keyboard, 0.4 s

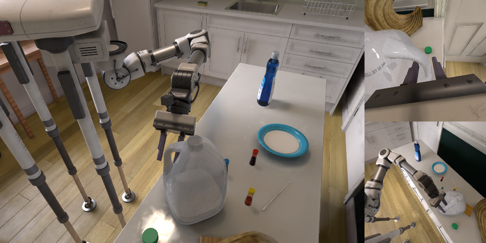R -44 467 416, -20 58 -79, -98 -6 20, 34. Camera 623, -1 63 77, 100 1 0

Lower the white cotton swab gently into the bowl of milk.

> d18 r35 w49 i1 e1
